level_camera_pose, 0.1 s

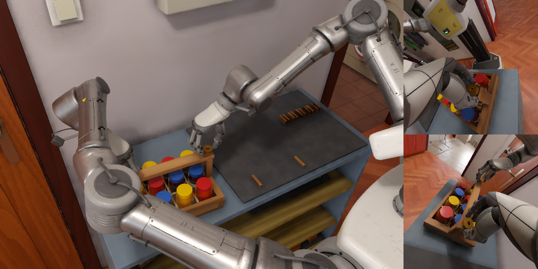R 30 767 779, 0 100 0, -93 0 -37, 30, tips 15 27 134, 27 74 136, 6 72 135, -11 47 61. L -223 768 661, 1 100 0, -94 1 35, 38, tips 14 -23 134, 25 -77 135, 7 -78 135, -11 -43 71. Base. Camera 944, 1 68 74, 100 -2 0
R507692445500600500407500463030t500500500i500500500m500500500r500500500 L444692415501600500406501535038t500500500i500500500m500500500r500500500 B500500500

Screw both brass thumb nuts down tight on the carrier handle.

R507692445500600500407500463039t499496500i499504499m500506499r500497507 Lm500499500
